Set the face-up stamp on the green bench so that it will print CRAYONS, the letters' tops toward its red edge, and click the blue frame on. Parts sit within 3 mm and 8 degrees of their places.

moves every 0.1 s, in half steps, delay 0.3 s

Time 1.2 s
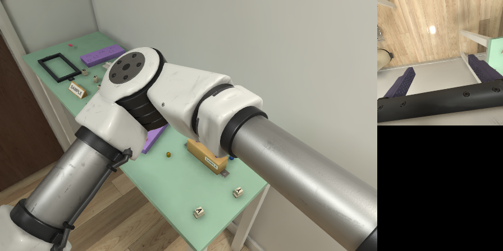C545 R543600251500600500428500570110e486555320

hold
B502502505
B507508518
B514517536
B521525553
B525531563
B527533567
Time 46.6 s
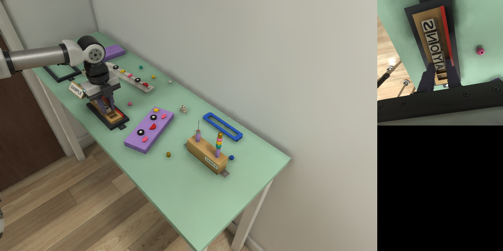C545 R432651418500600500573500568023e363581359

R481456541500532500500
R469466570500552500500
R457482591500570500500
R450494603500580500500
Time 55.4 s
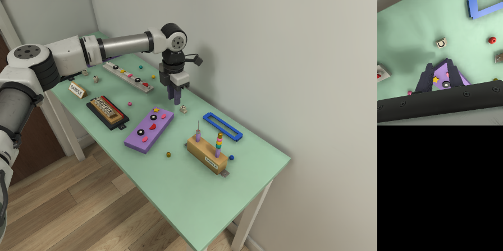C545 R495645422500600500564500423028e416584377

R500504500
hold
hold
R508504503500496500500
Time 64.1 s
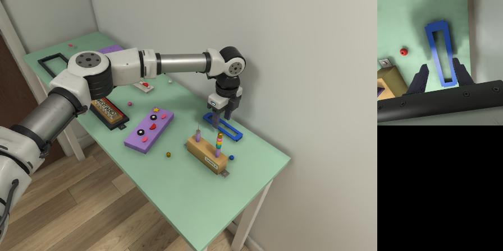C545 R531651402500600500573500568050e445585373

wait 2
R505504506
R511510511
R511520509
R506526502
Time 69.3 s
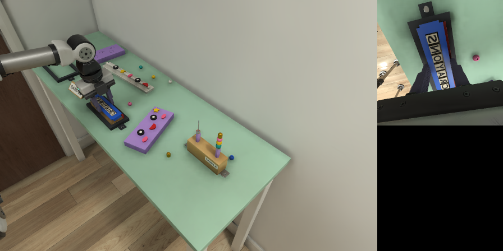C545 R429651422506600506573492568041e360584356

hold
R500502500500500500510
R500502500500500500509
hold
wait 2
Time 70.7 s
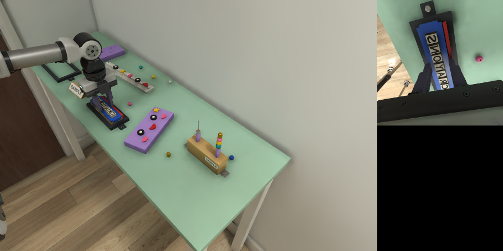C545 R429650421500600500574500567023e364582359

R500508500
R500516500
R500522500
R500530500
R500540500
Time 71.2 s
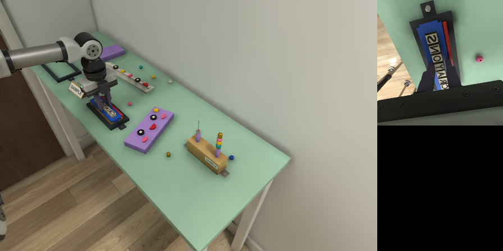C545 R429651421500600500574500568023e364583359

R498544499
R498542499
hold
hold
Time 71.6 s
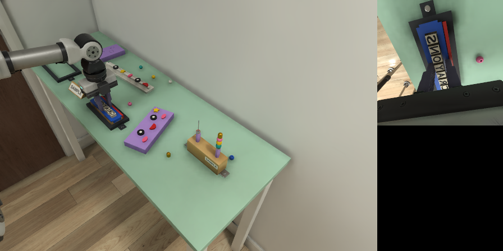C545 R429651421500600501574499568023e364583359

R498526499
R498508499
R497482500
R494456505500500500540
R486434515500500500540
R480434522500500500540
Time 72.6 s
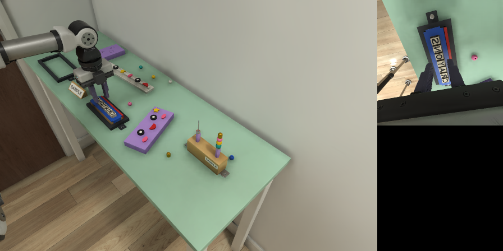C545 R426639425500600500574500568044e364577358

hold
hold
hold
hold
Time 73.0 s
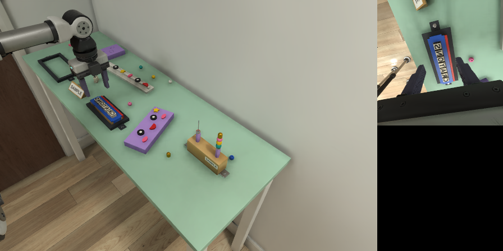C545 R424636427500600500574500568073e364576358

hold
hold
hold
hold
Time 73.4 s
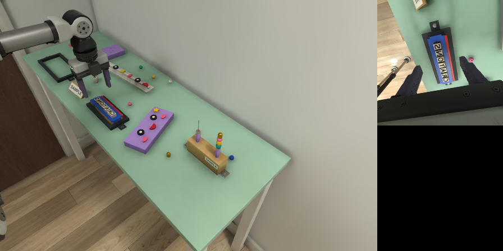C545 R424636426500600500574500568077e364576358

hold
hold
hold
hold
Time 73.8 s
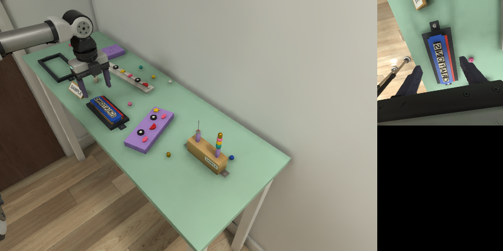C545 R424636426500600500574500568077e364576358

done
